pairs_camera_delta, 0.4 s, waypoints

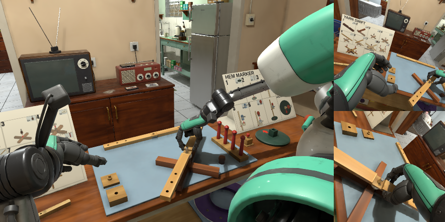R 84 136 846, 0 92 38, -94 -13 31, 24, tips 16 28 124, 25 67 125, 7 67 125, -11 42 56, -22 41 51. L -158 92 464, 48 29 82, 80 23 -55, 48, tips 15 -15 124, 21 -78 125, 4 -78 125, -12 -79 122, -27 -81 109. Base. Camera 552, -2 -92 -40

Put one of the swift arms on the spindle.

R: position x=+0 y=+0 z=+0 grip=+4 thumb thumb_x=+0 thumb_y=-3 thumb_z=+0 index index_x=+0 index_y=+3 index_z=+0 middle middle_x=+1 middle_y=+3 middle_z=+0 ring ring_x=+0 ring_y=+0 ring_z=+0 little little_x=+1 little_y=-1 little_z=+1 | L: position x=+0 y=+0 z=+0 grip=-1 thumb thumb_x=+0 thumb_y=+0 thumb_z=+0 index index_x=+0 index_y=+0 index_z=+0 middle middle_x=+0 middle_y=+0 middle_z=+0 ring ring_x=+0 ring_y=+0 ring_z=+0 | base forward=+0 left=+0 turn_left=+0.0
